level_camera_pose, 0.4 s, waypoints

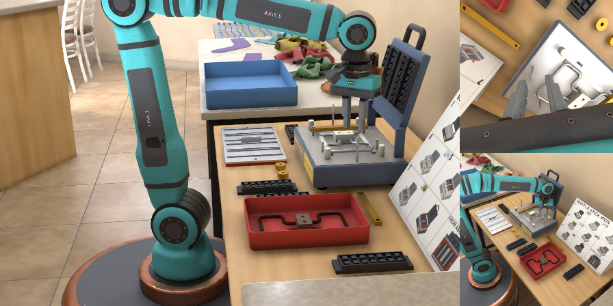R 285 470 1432, 0 100 1, -80 0 60, 28. Camera 639, -1 35 94, 100 3 0
R571618608500600501420500560028

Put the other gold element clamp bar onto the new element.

R574636578500600500401500514028
